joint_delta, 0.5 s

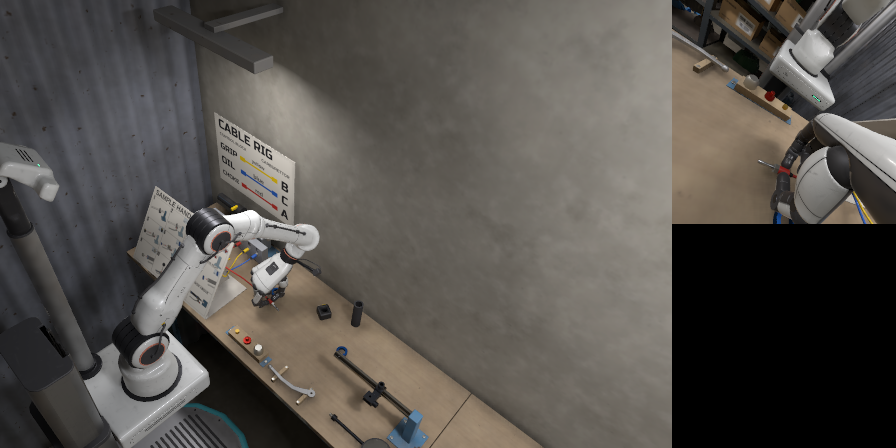R joints 3 38 92 -23 105 151, 517 -4 18, 2 9 -100, -98 22 0, 0, tips 25 52 154, 26 81 156, 9 62 95, -14 58 85, -30 57 77. Torso joints 528. Base. Camera -222 -851 1439, 58 46 -68, 67 -74 8

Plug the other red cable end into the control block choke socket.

R499493496492517496500t501507497i502492496m500502494r499503494l500501496
